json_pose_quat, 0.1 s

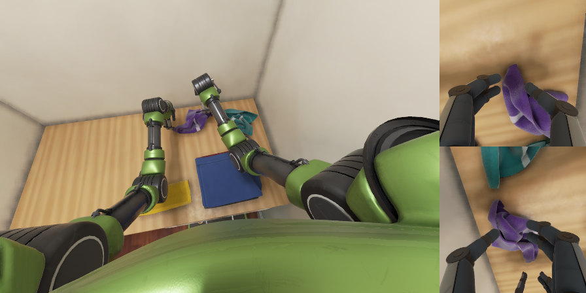R 692 -61 951, 0 0 -100, -100 9 0, 44, tips 0 -31 146, 12 30 146, -12 30 147. L 661 143 899, 0 0 -100, 94 -34 0, 39, tips 0 28 145, 12 -27 147, -12 -28 147. Base. Head -12 64. Camera 96 -12 1662, 43 -9 -90, -21 -98 0
{"right": {"position": [0.692, -0.061, 0.951], "rotation": [0.000, -0.676, 0.737, -0.001], "gripper": 0.044, "thumb": [0.000, -0.031, 0.146], "index": [0.012, 0.030, 0.146], "middle": [-0.012, 0.030, 0.147]}, "left": {"position": [0.661, 0.143, 0.899], "rotation": [0.000, 0.819, 0.574, -0.001], "gripper": 0.039, "thumb": [0.000, 0.028, 0.145], "index": [0.012, -0.027, 0.147], "middle": [-0.012, -0.028, 0.147]}, "base": [0.000, 0.000, 0.000], "head": [-0.211, 1.116]}

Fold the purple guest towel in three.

{"right": {"gripper": 0.045, "index": [0.012, 0.031, 0.147], "middle": [-0.012, 0.030, 0.146]}, "left": {"position": [0.664, 0.137, 0.878], "gripper": 0.040, "thumb": [0.000, 0.029, 0.145], "index": [0.012, -0.028, 0.147]}}
